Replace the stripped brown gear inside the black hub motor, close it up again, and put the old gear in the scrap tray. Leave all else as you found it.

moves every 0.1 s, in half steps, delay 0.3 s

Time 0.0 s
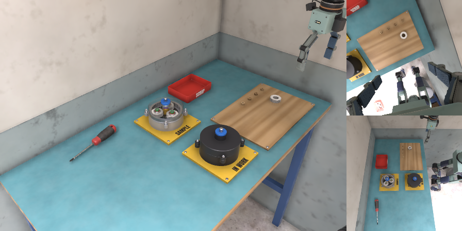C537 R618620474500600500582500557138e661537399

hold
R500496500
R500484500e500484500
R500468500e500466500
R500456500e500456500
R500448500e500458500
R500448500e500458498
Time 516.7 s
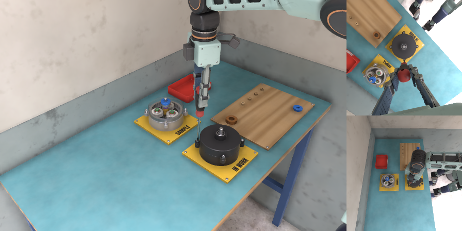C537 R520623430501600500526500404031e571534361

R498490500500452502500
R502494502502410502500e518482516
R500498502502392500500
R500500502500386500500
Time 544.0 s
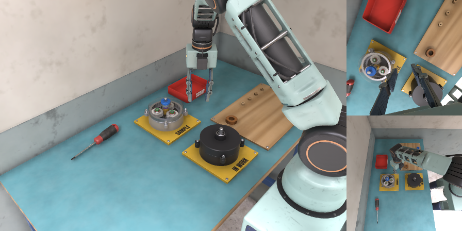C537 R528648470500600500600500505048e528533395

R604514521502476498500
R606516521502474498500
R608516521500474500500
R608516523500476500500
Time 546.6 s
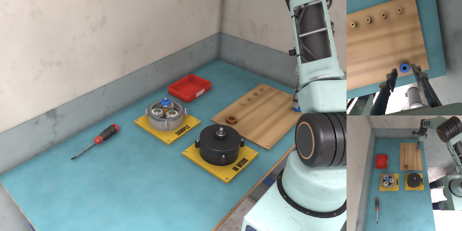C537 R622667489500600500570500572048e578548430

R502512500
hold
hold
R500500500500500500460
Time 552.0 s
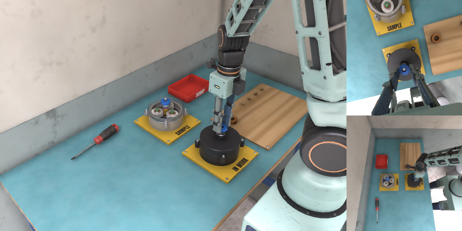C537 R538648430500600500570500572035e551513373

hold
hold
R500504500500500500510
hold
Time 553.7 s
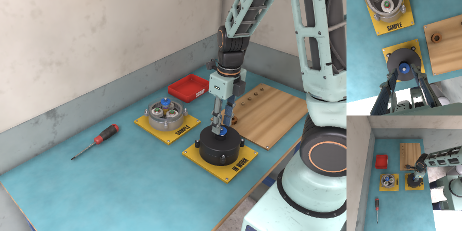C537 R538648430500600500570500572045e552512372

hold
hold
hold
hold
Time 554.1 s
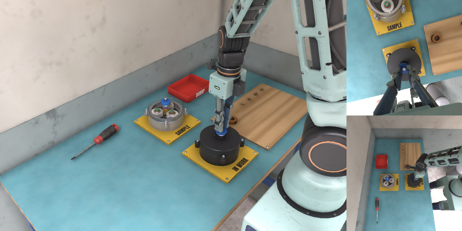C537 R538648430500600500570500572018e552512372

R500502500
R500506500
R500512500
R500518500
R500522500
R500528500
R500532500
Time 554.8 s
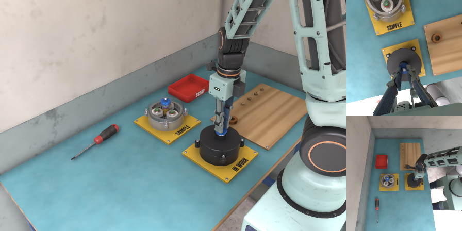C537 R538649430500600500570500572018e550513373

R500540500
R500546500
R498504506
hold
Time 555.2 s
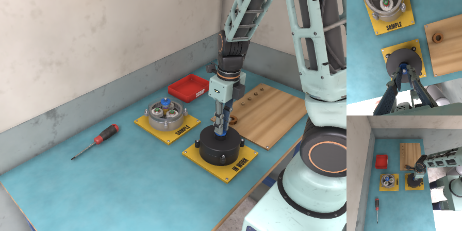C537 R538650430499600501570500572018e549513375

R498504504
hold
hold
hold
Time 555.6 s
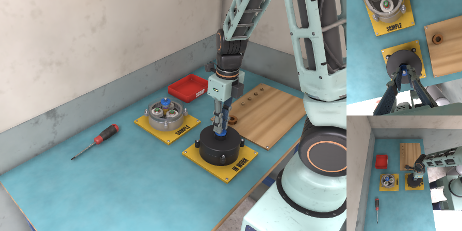C537 R537650431500600500569500572018e549514375

R502500498
R500498498500500500500
hold
R500496500
R500494500
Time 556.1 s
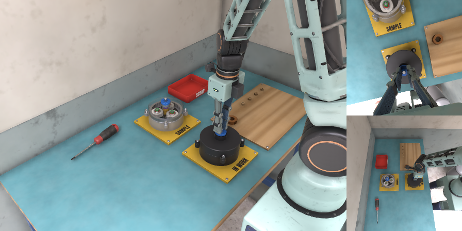C537 R537650431500600500570500572018e549513374

R500494500
R500494500500500500527
hold
hold
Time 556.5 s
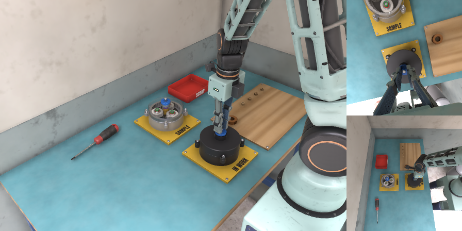C537 R537649431499600500570500572018e550513374

hold
hold
hold
hold
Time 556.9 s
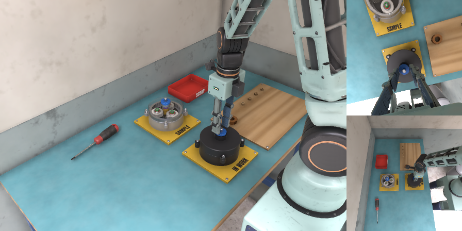C537 R537649431499600500570500572045e550513373

R500502500
R502506498
R502510496
R502510496
R502508496
R502506496
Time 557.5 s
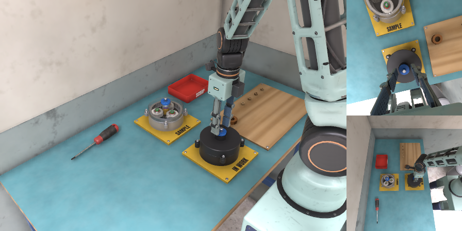C537 R537650430499600500570500572045e550513374

hold
hold
R500500500500500500460
R500500500500500500460
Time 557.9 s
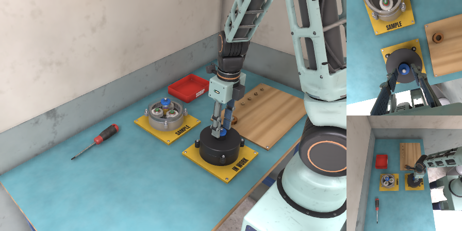C537 R538651430499600500570500572045e550513374

R500500500500500500460
R500502500500500500463
hold
hold
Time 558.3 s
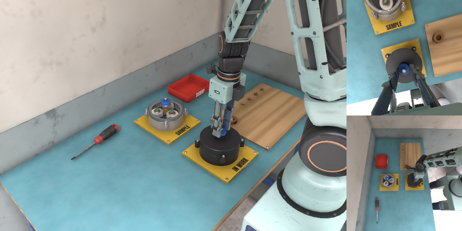C537 R538651430499600500570500572036e550513374

hold
hold
R500500500
hold
R500498500
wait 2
R500496500
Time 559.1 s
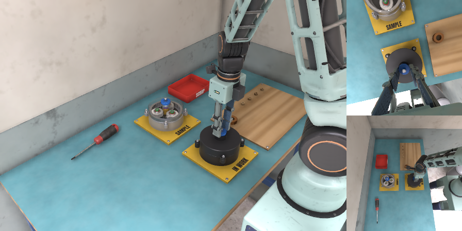C537 R538651430499600500570500572035e550513374

hold
hold
R500498500500500500510
R500500500
R500502500
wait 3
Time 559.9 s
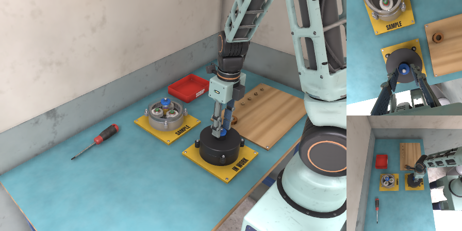C537 R538651430499600500570500572045e550513374

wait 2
R500490500
R502482502500502500500
R508474518502506502500
R516472538504512502509
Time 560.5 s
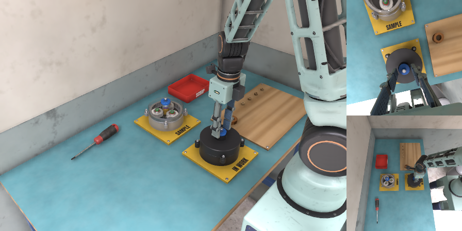C537 R538651430500600500570500572045e550513374

R527482560508520504500
R533496580512528504500
R539514592512532506500
R539528592512532506500
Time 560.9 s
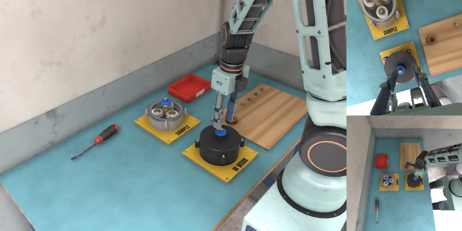C537 R541646437498600504576499565054e553512374

R537544586512530506500
R533554576512526508500
R529564566510522506500
R525566556508518506500
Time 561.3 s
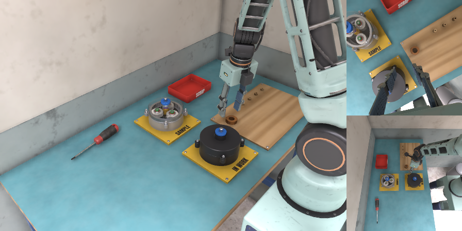C537 R549651456495599513589498546054e548518387

R514552538506512504500
R508534522506508502500e502518534
R502514508e498508514
hold
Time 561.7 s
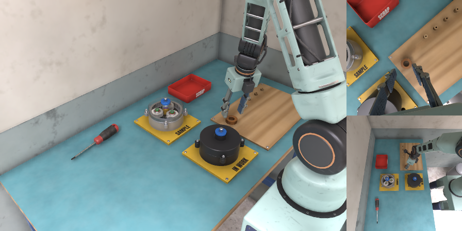C537 R554664468494598518594500533054e549526402

R500500500
hold
hold
hold
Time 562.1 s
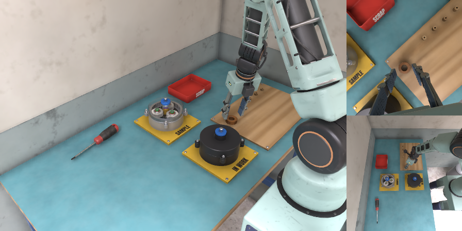C537 R555666469494598520595500532054e548527404

hold
R500506500
R500514500
R500524502
R500528502
R500522502
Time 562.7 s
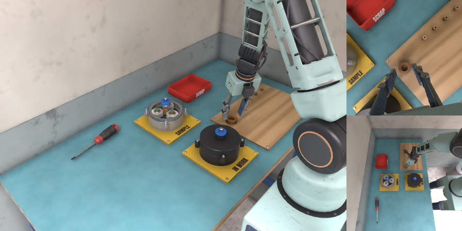C537 R555668469494598520595500532054e549527405

R500512502
hold
hold
hold
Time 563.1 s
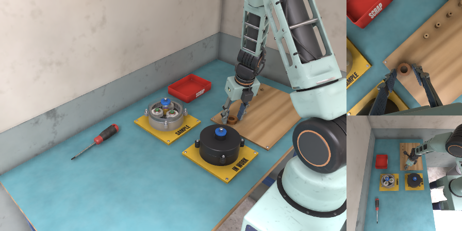C537 R555672470494598520595500532054e550530409

R500500500500500500460
R500500500500500500460
R500500500500500500460
R500500500500500500460
R500500500500500500490
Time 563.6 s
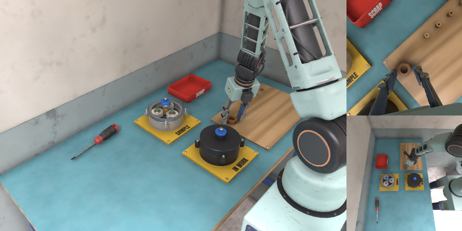C537 R555672470494598520595500532043e550530409

R500500500500500500490
R500500500500500500490
hold
hold
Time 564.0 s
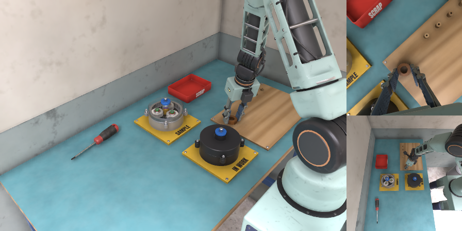C537 R555672470494598520595500532040e550530409

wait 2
R500494500
R500486500
R496472506
R488462516
R474462538
R463470558
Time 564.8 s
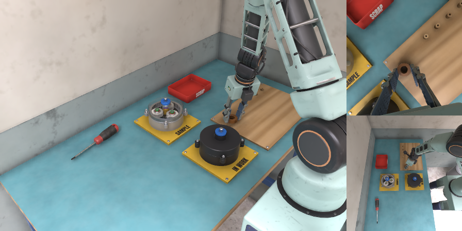C537 R554669470493598520595500532040e549528407

R453478576
R449486582
R447488582e464546528
R447488584502500502500e466550530
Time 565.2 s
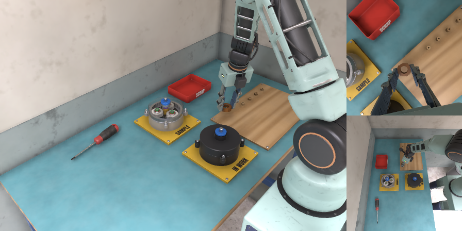C537 R547662482494598519595500532040e542532406

R445492583
R447494586
R447498586
R447502584
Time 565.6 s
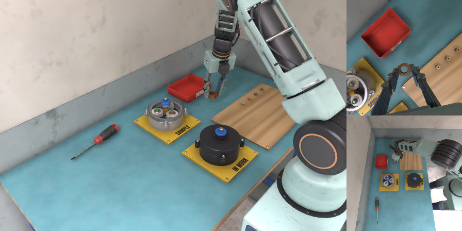C537 R535660500494598519595500532040e534543413

R447506580
R455508572
R466508554
R478506536
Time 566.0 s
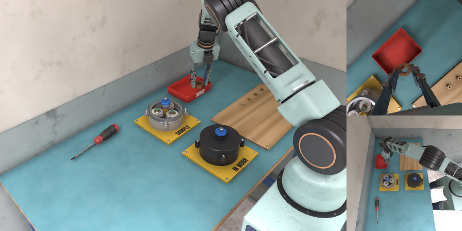C537 R524661518494598519595500531040e532558423

hold
R498500504
R500498500
hold
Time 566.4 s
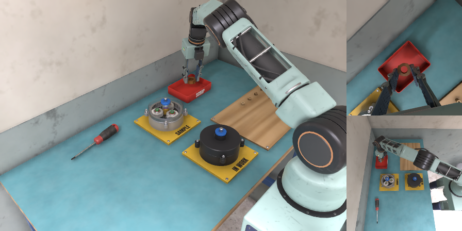C537 R519662527493598520595500531040e533568429

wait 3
R500504500
R500512500
R498522500
R498530500
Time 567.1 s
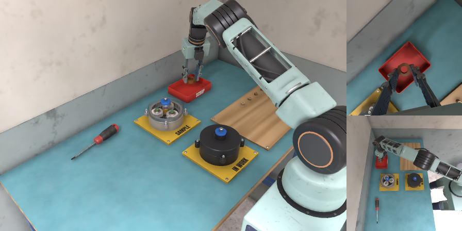C537 R519662526493598520595500532040e533568429

R500536500
R500536498
R500528498
R500520500
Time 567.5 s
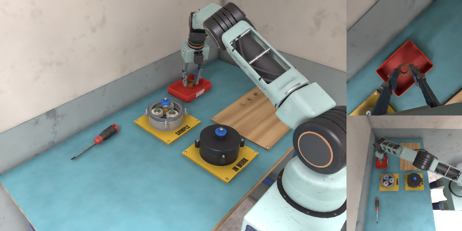C537 R519668526493598520595500532040e533571430

R500512500
R500506500500500500512
hold
hold
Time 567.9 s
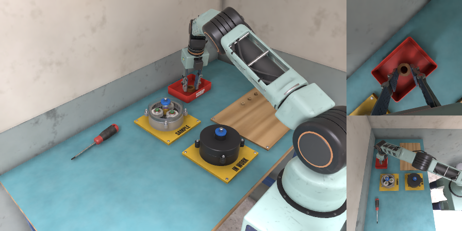C537 R519673526493598520595500532040e533573430

hold
hold
hold
R500490500
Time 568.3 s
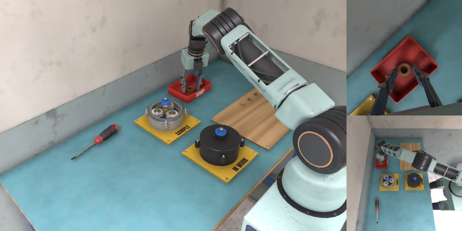C537 R519673526493598520595500532052e533573430

R500478500
R502458496498500500500
R504442488496500498538e496470486
R510432470494500498500e492452476
R516432450490500496500
R523434434486500494500
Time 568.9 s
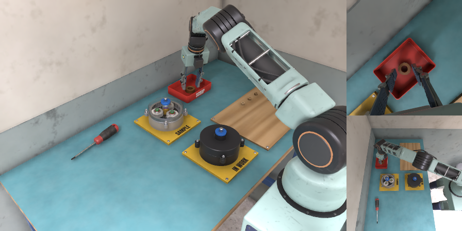C537 R519667526493598519595500531052e533569429

R525434424482500494500
R525436424482500494500
R525444430482500494500
R520460446486500494500
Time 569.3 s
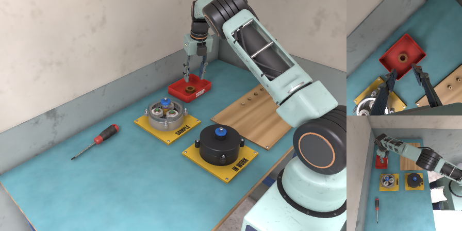C537 R523652514496599512595500532059e532554421

R512474466490500496500
R506488484
hold
hold
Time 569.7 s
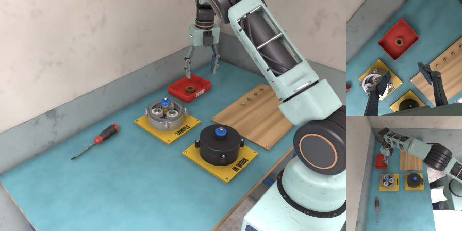C537 R527641501499600502595500532090e532546415

hold
hold
hold
hold
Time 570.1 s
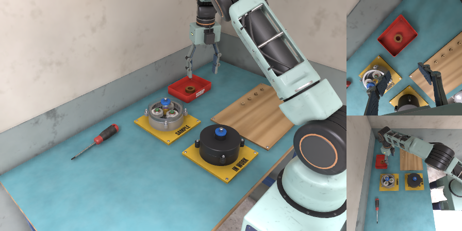C537 R527640500500600500595500532090e533546415

hold
hold
hold
hold
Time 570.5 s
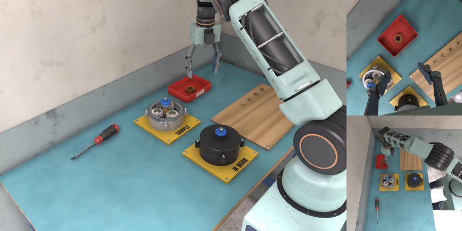C537 R527640500500600500595500532090e533546415

hold
hold
hold
hold
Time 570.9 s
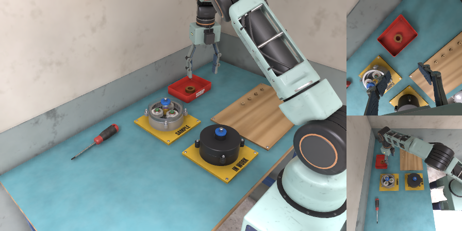C537 R527640500500600500595500532090e533546415

done
